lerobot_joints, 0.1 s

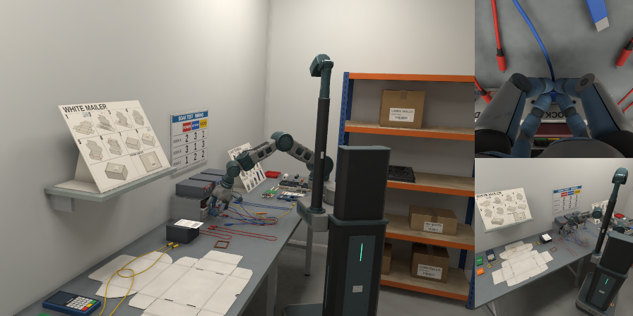R joints -20 -81 53 73 17 36 -17, 195 617 43, 18 32 -93, -29 92 26, 12, tips 0 -14 158, 13 0 158, 0 18 157, -19 0 157. Torso joints 583. Base. Camera -1760 816 731, 97 -15 -20, -15 -99 3
{"j1.pos": -19.9, "j2.pos": -80.7, "j3.pos": 53.1, "j4.pos": 72.9, "j5.pos": 16.9, "j6.pos": 36.0, "j7.pos": -17.2, "grip.pos": 8, "thumb_x.pos": 0.0, "thumb_y.pos": -13.6, "thumb_z.pos": 158.3, "index_x.pos": 12.7, "index_y.pos": 0.0, "index_z.pos": 158.0, "middle_x.pos": 0.0, "middle_y.pos": 17.6, "middle_z.pos": 157.0, "ring_x.pos": -19.0, "ring_y.pos": 0.0, "ring_z.pos": 157.0, "t1.pos": 583.1, "forward.pos": 0.0, "left.pos": 0.0, "turn_left.pos": 0.0}

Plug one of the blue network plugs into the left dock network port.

{"j1.pos": -20.2, "j2.pos": -80.4, "j3.pos": 53.2, "j4.pos": 72.6, "j5.pos": 16.9, "j6.pos": 36.1, "j7.pos": -17.2, "grip.pos": 0, "thumb_x.pos": 0.0, "thumb_y.pos": -6.0, "thumb_z.pos": 154.6, "index_x.pos": 4.1, "index_y.pos": 0.0, "index_z.pos": 153.4, "middle_x.pos": 0.0, "middle_y.pos": 10.1, "middle_z.pos": 153.6, "ring_x.pos": -12.1, "ring_y.pos": 0.0, "ring_z.pos": 154.4, "t1.pos": 583.0, "forward.pos": 0.0, "left.pos": 0.0, "turn_left.pos": 0.0}
